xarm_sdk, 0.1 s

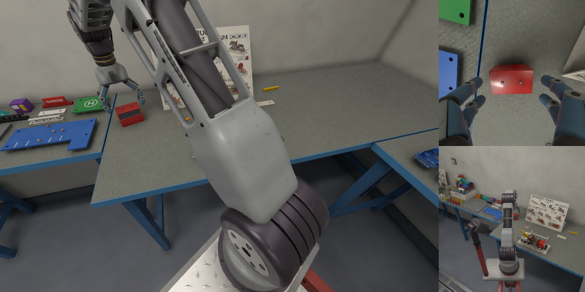R 965 -26 885, 0 0 -100, -26 -97 0, 99, tips 18 -57 146, 18 58 147, -18 58 146, -18 -57 146. Base. Camera 299 134 1271, 48 -48 -73, -71 -70 0
arm.set_servo_cartesian([965.2, -26.0, 885.4, 180.0, 0.2, -15.0])
arm.set_gripper_position(667)
arm.move_thumb(18.2, -57.3, 146.4)
arm.move_index(18.4, 57.5, 146.5)
arm.move_middle(-18.4, 57.9, 146.4)
arm.move_ring(-18.4, -57.2, 146.5)
base.move(0.0, 0.0, 0.0)

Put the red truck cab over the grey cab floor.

arm.set_servo_cartesian([965.6, -26.5, 884.2, 180.0, 0.2, -14.9])
arm.set_gripper_position(665)
arm.move_index(18.4, 57.8, 145.9)
arm.move_middle(-18.4, 57.8, 146.5)
arm.move_ring(-18.4, -57.5, 146.4)
base.move(0.1, 0.2, 0.0)
